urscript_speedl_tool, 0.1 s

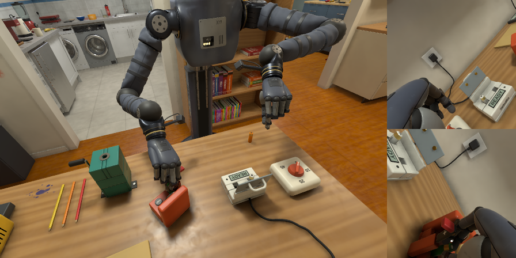R -100 445 296, -12 91 -40, 60 -26 -76, 5, tips 15 36 124, 24 57 126, 6 56 125, -10 40 63, -21 40 56. L 204 346 437, -4 94 -34, 12 34 93, 14, tips 15 -26 125, 15 -67 126, 7 -43 74, -10 -40 66, -21 -39 59. Camera 513, -4 63 77, 100 7 0

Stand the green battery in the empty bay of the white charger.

speedl(in_tool([-0.030, 0.039, -0.110, -0.01, 0.02, -0.04]), a=5) # right
rq_move(255) # right
set_thumb([0.000, 0.000, 0.000]) # right
set_index([0.000, 0.000, 0.000]) # right
set_middle([0.000, 0.000, 0.000]) # right
set_ring([0.000, 0.000, 0.000]) # right
set_little([-0.005, 0.001, -0.012]) # right
speedl(in_tool([0.000, 0.000, 0.000, 0.00, 0.00, 0.00]), a=5) # left
rq_move(218) # left
set_thumb([0.000, 0.000, 0.000]) # left
set_index([0.000, 0.000, 0.000]) # left
set_middle([0.000, 0.000, 0.000]) # left
set_ring([0.000, 0.000, 0.000]) # left
set_little([0.000, 0.000, 0.000]) # left
